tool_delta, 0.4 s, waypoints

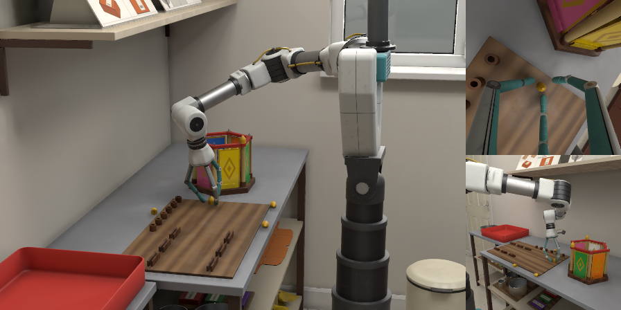R -76 767 2243, 19 95 25, 98 -16 -14, 43, tips 0 -28 200, 25 15 200, -23 14 199. Base. Camera 793, 0 27 96, 100 1 0

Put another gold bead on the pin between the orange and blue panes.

R498498502519469501498t500500500i499499500m500501500 B500500500
